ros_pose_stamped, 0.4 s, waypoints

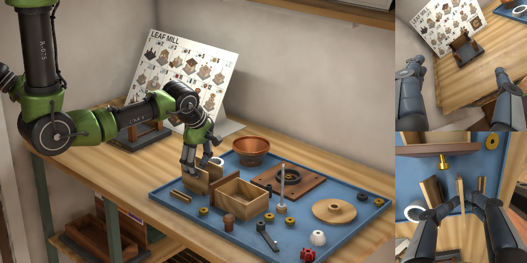R 440 -284 69, -8 0 -100, -100 0 8, 0, tips 0 -8 145, 12 9 147, -12 9 147. L 306 134 211, 88 -10 -46, -37 -76 -54, 126, tips 0 75 145, 12 -74 147, -12 -74 147. Base. Camera -570 -1291 880, 64 63 -44, 69 -72 -3
right_pose: {position: {x: 0.4400, y: -0.2836, z: 0.0688}, orientation: {x: 0.706, y: -0.707, z: -0.029, w: 0.030}}
right_gripper: {position: 0.0000}
right_thumb: {thumb_x: 0.0000, thumb_y: -0.0076, thumb_z: 0.1446}
right_index: {index_x: 0.0115, index_y: 0.0088, index_z: 0.1467}
right_middle: {middle_x: -0.0115, middle_y: 0.0088, middle_z: 0.1467}
left_pose: {position: {x: 0.3060, y: 0.1340, z: 0.2112}, orientation: {x: -0.792, y: 0.319, z: -0.501, w: 0.140}}
left_gripper: {position: 0.1261}
left_thumb: {thumb_x: 0.0000, thumb_y: 0.0752, thumb_z: 0.1454}
left_index: {index_x: 0.0115, index_y: -0.0740, index_z: 0.1466}
left_middle: {middle_x: -0.0115, middle_y: -0.0740, middle_z: 0.1466}
base: {forward: 0.0000, left: 0.0000, turn_left: 0.000}

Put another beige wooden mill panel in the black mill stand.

right_pose: {position: {x: 0.4534, y: -0.2235, z: 0.1320}, orientation: {x: 0.795, y: -0.605, z: -0.026, w: 0.033}}
right_thumb: {thumb_x: 0.0000, thumb_y: 0.0192, thumb_z: 0.1272}
right_index: {index_x: 0.0115, index_y: -0.0146, index_z: 0.1339}
right_middle: {middle_x: -0.0115, middle_y: -0.0152, middle_z: 0.1337}
left_pose: {position: {x: 0.3062, y: 0.1342, z: 0.2112}, orientation: {x: -0.792, y: 0.319, z: -0.501, w: 0.139}}
left_index: {index_x: 0.0115, index_y: -0.0741, index_z: 0.1465}
left_middle: {middle_x: -0.0115, middle_y: -0.0741, middle_z: 0.1465}
base: {forward: 0.0000, left: -0.0001, turn_left: 0.000}
